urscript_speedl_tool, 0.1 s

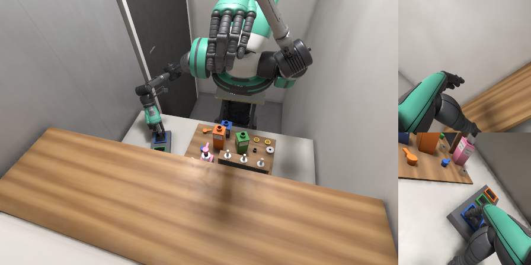R -274 818 684, 0 100 -2, 37 -1 -93, 95, tips 15 -10 123, 25 98 127, 6 102 126, -10 40 66, -22 39 59. L 25 230 360, -14 87 -47, 24 49 84, 96, tips 15 12 123, 21 -106 124, 4 -106 125, -13 -107 122, -28 -104 102. Base. Camera 855, -6 78 62, 100 8 0

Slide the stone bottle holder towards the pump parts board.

speedl(in_tool([0.000, 0.000, 0.000, 0.00, 0.00, 0.00]), a=5) # right
rq_move(8) # right
set_thumb([0.000, 0.000, 0.000]) # right
set_index([-0.003, 0.013, -0.005]) # right
set_middle([0.000, 0.000, 0.000]) # right
set_ring([0.000, 0.000, 0.000]) # right
set_little([0.000, 0.000, 0.000]) # right
speedl(in_tool([0.000, 0.000, 0.000, 0.00, 0.00, 0.00]), a=5) # left
rq_move(0) # left
set_thumb([0.000, 0.000, 0.000]) # left
set_index([0.000, 0.000, 0.000]) # left
set_middle([0.000, 0.000, 0.000]) # left
set_ring([0.000, 0.000, 0.000]) # left
set_little([0.000, 0.000, 0.000]) # left
set_base([0.000, 0.000, 0.00])
